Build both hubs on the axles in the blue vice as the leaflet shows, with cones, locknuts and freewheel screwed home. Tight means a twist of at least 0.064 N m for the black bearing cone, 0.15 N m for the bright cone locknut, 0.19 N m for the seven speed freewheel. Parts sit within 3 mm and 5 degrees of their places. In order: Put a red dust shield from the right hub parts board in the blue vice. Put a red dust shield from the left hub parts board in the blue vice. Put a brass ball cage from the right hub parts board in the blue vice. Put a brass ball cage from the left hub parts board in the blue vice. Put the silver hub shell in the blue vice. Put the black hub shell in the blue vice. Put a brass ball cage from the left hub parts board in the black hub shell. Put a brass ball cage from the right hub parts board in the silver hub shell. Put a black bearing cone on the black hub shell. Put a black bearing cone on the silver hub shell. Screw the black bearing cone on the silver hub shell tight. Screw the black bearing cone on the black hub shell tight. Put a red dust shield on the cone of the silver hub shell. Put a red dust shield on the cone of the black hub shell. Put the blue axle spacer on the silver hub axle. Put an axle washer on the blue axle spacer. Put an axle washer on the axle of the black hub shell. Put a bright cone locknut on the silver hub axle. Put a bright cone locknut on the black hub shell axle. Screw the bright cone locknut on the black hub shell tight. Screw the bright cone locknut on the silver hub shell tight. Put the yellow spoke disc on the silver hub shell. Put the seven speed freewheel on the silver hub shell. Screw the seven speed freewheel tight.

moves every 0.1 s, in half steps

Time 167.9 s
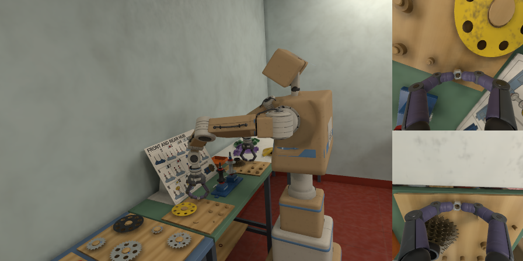C512 R584653672500600500584500445012t500484629i500513629e627551660 L493651543500600500401500512012t500515629i500486630e512549501

Ri500491496
hold
L502496496
R501488497 L502488496
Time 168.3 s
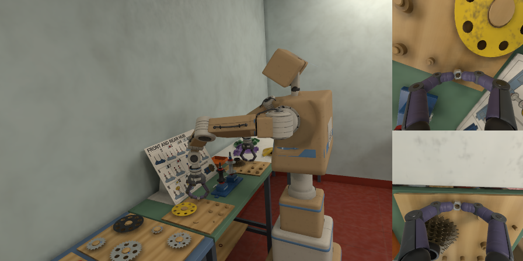C512 R584653672500600500584500445012t500484629i500513630e627551660 L493650543500600500401500512012t500515629i500487630e512549500

R502476496 L501478497
R502458496 L502462499
R498444489 L504446500
R484436467500494500500 L510432501500494500500
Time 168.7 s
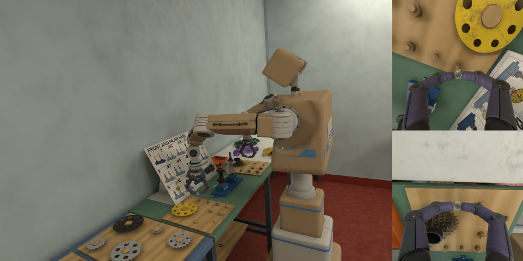C512 R584645671500600500584500446012t500484629i500513630e629547660 L493642543500600500401499512012t500515630i500487630e511545499

R470436441500490500500 L518426505500486500500
R461438423499486498500 L527432513500476500500
R457440416499486498500e456462478 L536444520499468498500
R454440413499486498500 L541450524499464498500
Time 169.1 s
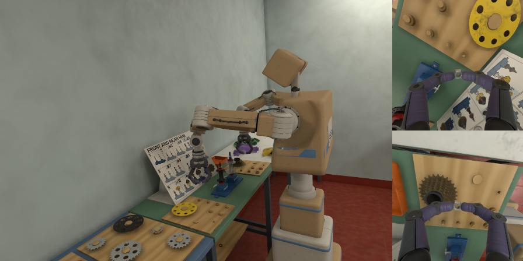C512 R576632656500600500589500454012t500484629i500513630e625539658 L499629547499600500400499493012t500515630i500487630e512537498

R456440412500486500500 L544454524500462500500
R456442412500484500500 L545454523500462500500e513476520
R456442412499484498500 L545454523501462497500e517468523
R453440411499486498500e443456451 L544452524501462497500e519464526
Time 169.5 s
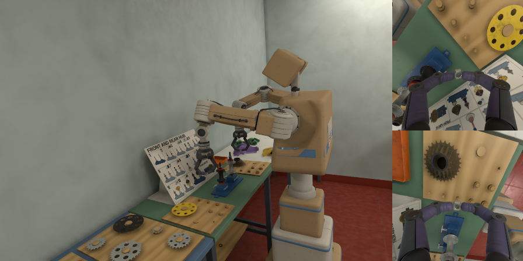C512 R566621638500600500593500464012t500484629i500513630e616532652 L508620552500600500406500466012t500515630i500487630e514531501

R456442415500486500500e445454447 L543454523500462500500e522466527
R456440412500484500500e448456443 L545454523500462500500e526462526
R457442413497486499500e451454434 L545454523500462500500e526464526
R456442412497486499500e452454428 L544452524500462500500e530464526
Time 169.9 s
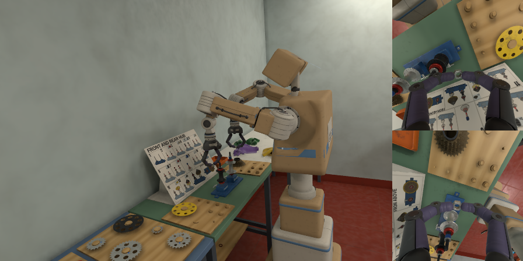C512 R557609621500600500596500473012t500484629i500513630e605521640 L517611558499600500419499442012t500515630i500487630e519523506

R456442415500486500500 L543454523501462497500e529466524
R454442413500484500500 L544454524501462497500e532464525
R454444413498484501500 L544456524500462500500e532470525
R461456420498486501500e469472420 L536466523500468500500e527484523
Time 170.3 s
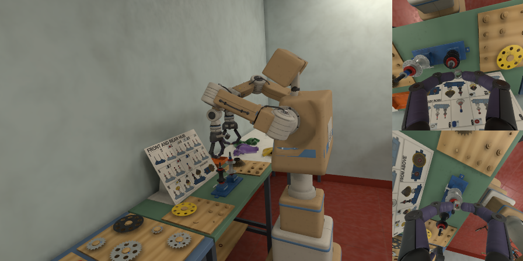C512 R547598603500600500599500484012t500484629i500513630e597514625 L525602563499600500437499423012t500515630i500487630e525516510

R471474431500490500500 L524482520500474500500
R481496451 L508502516500484500500
R491514470 L498516511
R499516487 L495516508
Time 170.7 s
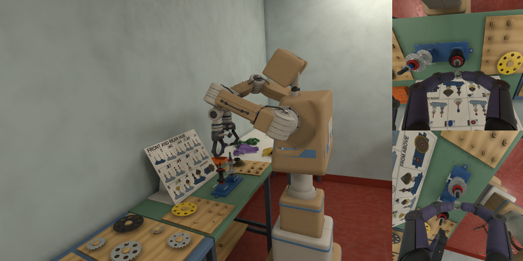C512 R543598594501600500599499487012t500484629i500513630e593513614 L526603566499600499444499417012t500515630i500487630e527517514

R501506494 L499508503502500499500
R505500497
hold
L502498499
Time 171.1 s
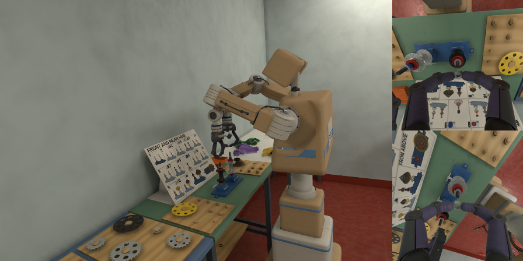C512 R543599594500600500599500487012t500484629i500513630e593513614 L526604566500600500444500417012t500515630i500487630e527518514

hold
hold
R502498499
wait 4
R504498500
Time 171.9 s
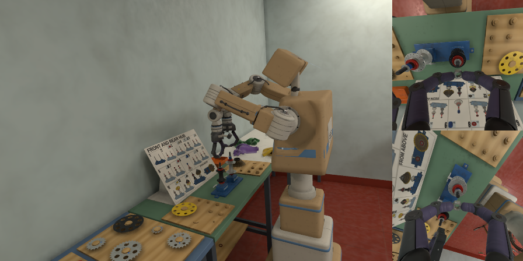C512 R543599594500600500599500487012t500484629i500513630e593514614 L526604567500600500444500417012t500515630i500487630e527518514

R506498501
hold
R503498501
hold
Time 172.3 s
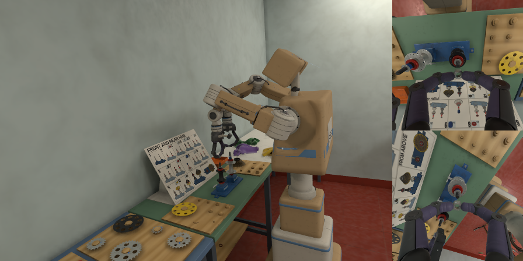C512 R543599594500600500599500487012t500484629i500513630e593514615 L526604567500600500444500417012t500515630i500487630e527518514

hold
R503510498 L503508498
R504520500 L503520498
R506530501 L504530495
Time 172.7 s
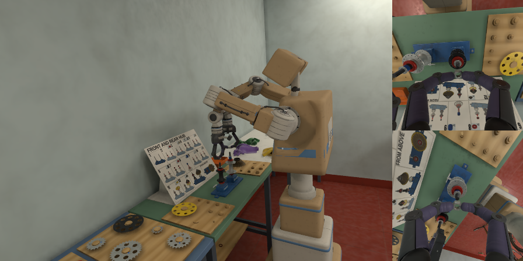C512 R544602594500600500599500487012t500484629i500513630e592515615 L526607567500600500444500417012t500515630i500487630e526519514

R504530502 L505532497
R504526500 L503526498
R503516498 L503518498
R503510498 L501510497
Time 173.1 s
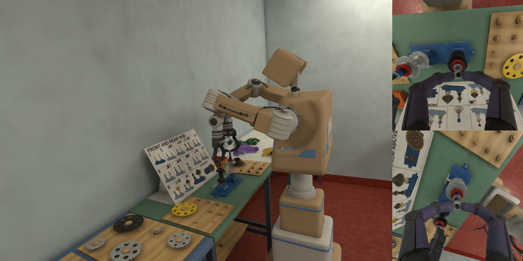C512 R544607594500600500599500487012t500484629i500513630e591518616 L526612567500600500444500417012t500515630i500487630e525523515

R503504501 L502506496
R503500501
hold
R503498498t500505498i500490494
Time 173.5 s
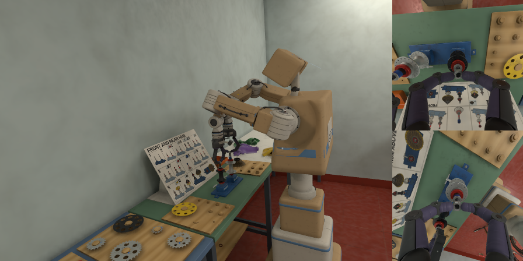C512 R544608595500600500599500487012t500484629i500513630e591519617 L526613567500600500444500417012t500515630i500487630e525523515

hold
hold
L502492496
L502482496
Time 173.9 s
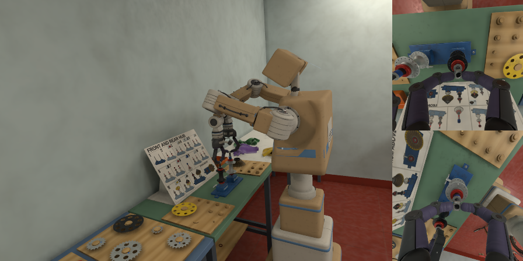C512 R544608594500600500599500487012t500484629i500513630e591519617 L526612567500600500444500417012t500515630i500487630e525523515

L502468496
L503460498
L503464498
L502474499
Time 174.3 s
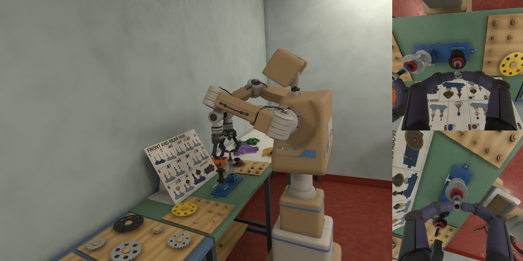C512 R544608594500600500599500487012t500484630i500513630e591519617 L526605566500600500444500417012t500515630i500487630e526519514

L502486499
L502492499
hold
hold
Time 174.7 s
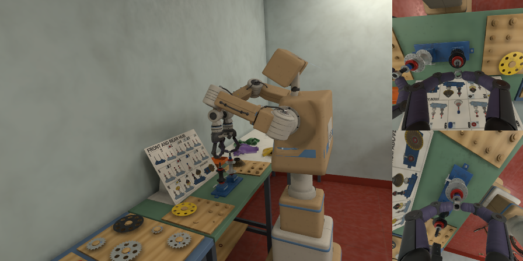C512 R544608594500600500599500487012t500484630i500513630e591519617 L526604566500600500444500417012t500515630i500487630e526518514

hold
L503508501
L503520501
L501528502
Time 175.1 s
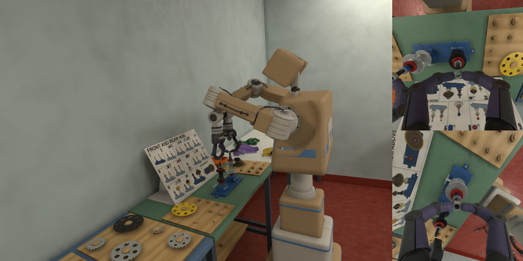C512 R544608594500600500599500487012t500484630i500513630e591519617 L526606567500600500444500417012t500515630i500487630e526520514

L499530503
L502526503
L503518501
L503510498
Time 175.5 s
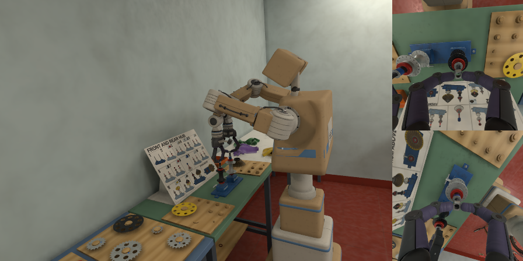C512 R544608594500600500599500487012t500484630i500513630e591519617 L526612567500600500445500417012t500515629i500487630e525523516

L503510498
hold
hold
hold
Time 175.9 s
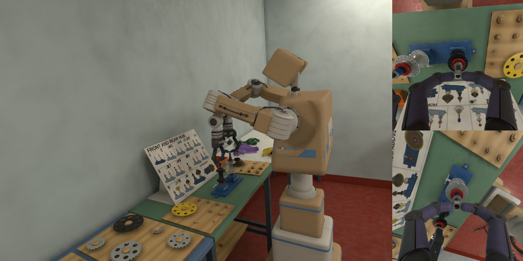C512 R544608594500600500599500487012t500484630i500513630e591519617 L525612567500600500444500417012t500515628i500487630e525524516

L504496500
L504486500
L504470500e510478501
L503460498t500493496i500507496
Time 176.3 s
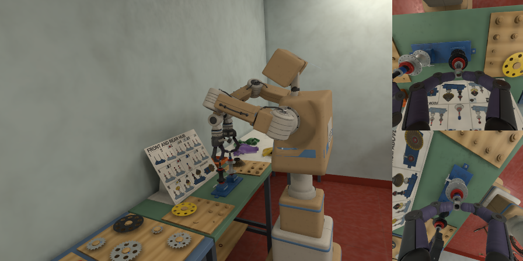C512 R544608594500600500599500487012t500484630i500513630e591519617 L526610567500600500444500417011t500516630i500488630e526522516

L503464498
L502474499
Rt500506497i500491495 L502484499
hold
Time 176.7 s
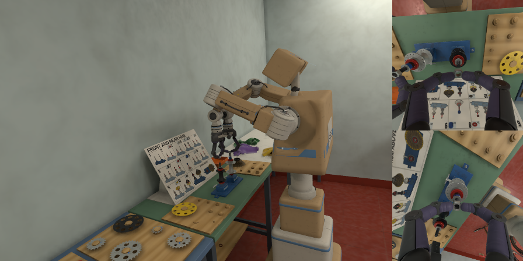C512 R544608594500600500599500487012t500484630i500513630e591519617 L526605567500600500444500417011t500515630i500487630e527518515

hold
L503496498
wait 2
L502498499
hold
L503500498
L504508495
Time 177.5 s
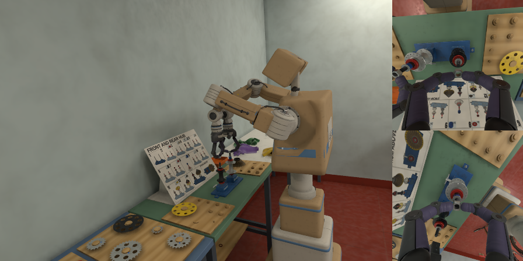C512 R544608594500600500599500487012t500484629i500513630e591519617 L526605567500600500444500417011t500515630i500487630e527518515

L507518493
L508528490
L508530490
L505526492
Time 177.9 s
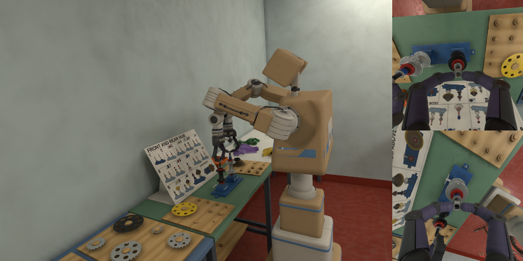C512 R544608594500600500599500487012t500484629i500513630e591519617 L527610566500600500444500417011t500515630i500487630e525521514

L505518497
L503510498
L502510499
hold
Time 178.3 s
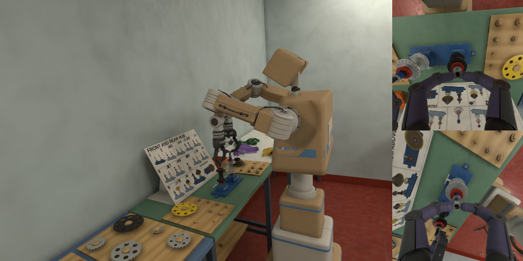C512 R544608594500600500599500487012t500484629i500513630e591519617 L527612565500600500444500417012t500515628i500486629e525523514

hold
hold
L501496502
L501486502
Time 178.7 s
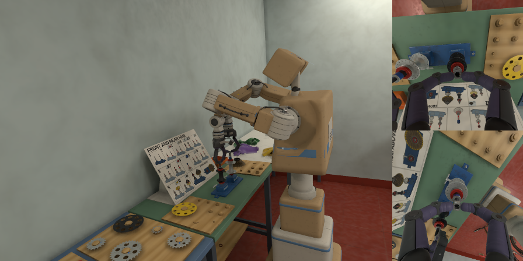C512 R544608594500600500599500487012t500484629i500513630e591519617 L527612565500600500444500417012t500515628i500486629e525523514

L503472501
L503460498
L503464498i500510496
L503474498
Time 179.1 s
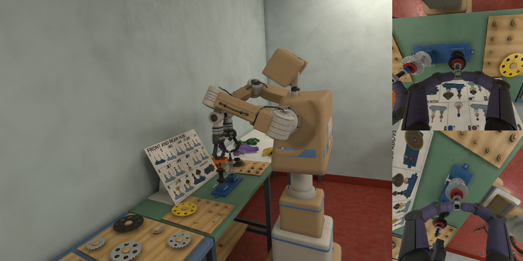C512 R544608594500600500599500487012t500484629i500513630e591519617 L527606566500600500444500417011t500515629i500487630e526519513

L503486498t500496498i500507497
L502492499t500498499i500504498
hold
hold
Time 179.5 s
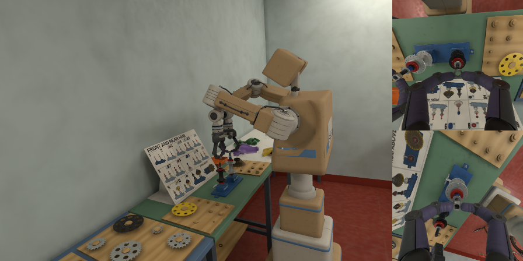C512 R544608594500600500599500487012t500484629i500513630e591519617 L527604566500600500444500417011t500515629i500487630e526518513

L503496498
hold
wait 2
L498508501
L496520505
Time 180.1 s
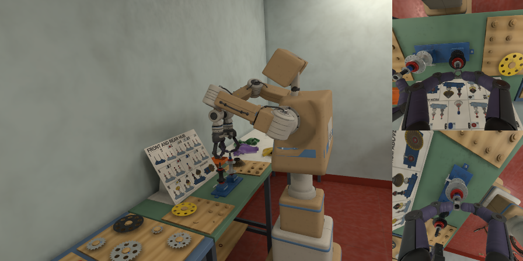C512 R544608594500600500599500487012t500484629i500513630e591519617 L527605566500600500444500417011t500515629i500487630e526518514

L495528508
L494530509
L496526505
L500518500
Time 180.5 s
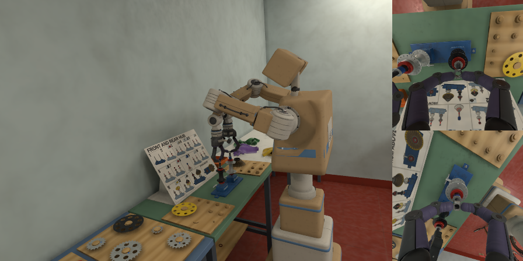C512 R544608594500600500599500487012t500484629i500513630e591519617 L525611568500600500444500417011t500515629i500487630e526523516

L503510498
L503508498t500497499i500506497
L503506498t500496499
Li500507497
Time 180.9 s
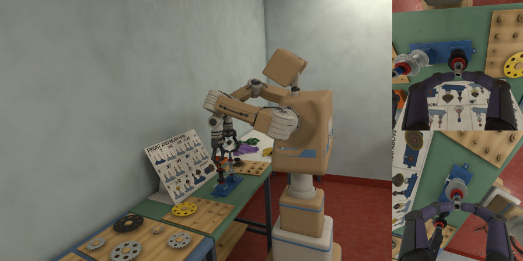C512 R544608594500600500599500487012t500484629i500513630e591519617 L525612568500600500444500417012t500516629i500487629e526524516

Lt500494498i500508497
hold
Lt500493497i500509496
hold
L503500498
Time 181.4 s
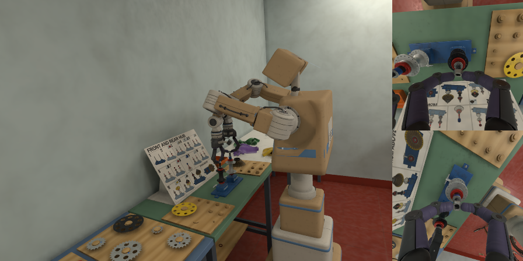C512 R544608594500600500599500487012t500484629i500513630e591519617 L525612568500600500444500417012t500515629i500487629e526524516

L503494498
L503484498
L503470498t500495497i500508497
L503460498t500497498i500505498
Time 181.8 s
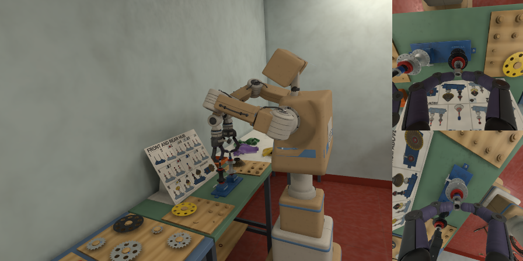C512 R544608594500600500599500487012t500484629i500513630e591519617 L525610568500600500444500417011t500515630i500487630e526522516

L503464498
L503474498t500498499i500504498
L502486499
L502492499
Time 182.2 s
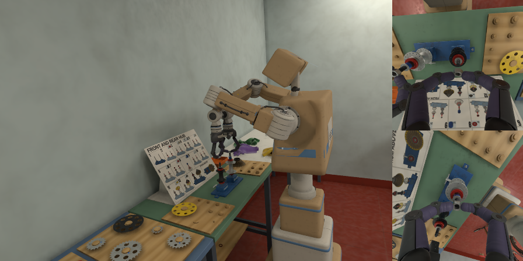C512 R544608594500600500599500487012t500484629i500513630e591519617 L525605568500600500444500417011t500515630i500487630e527519515

Lt500497499i500505498
hold
hold
L507508496
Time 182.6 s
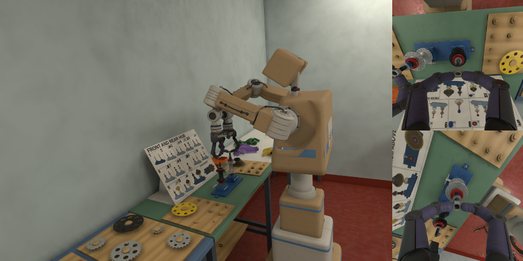C512 R544608594500600500599500487012t500484629i500513630e591519617 L525604568500600500444500417011t500515630i500487631e527519515

L511518495e500508504
L515528493
L515528493
L510524494
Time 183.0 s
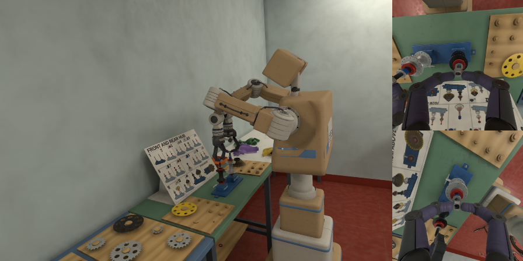C512 R544608594500600500599500487012t500484629i500513630e591519617 L527610567500600500444500417011t500515630i500487631e526521515

L505516497
L502512499
L502512499
Ri500491496 L499508498
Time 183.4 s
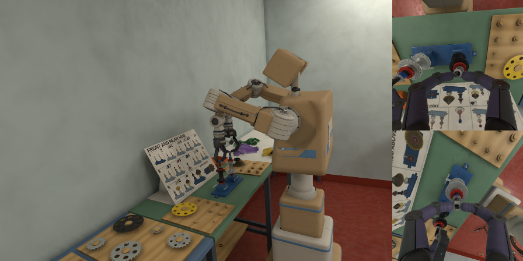C512 R544608594500600500599500487012t500484629i500513630e591519617 L528612566500600500444500417013t500515630i500486630e525523515

hold
Lt500496498i500508496
Lt500495498i500509496
hold
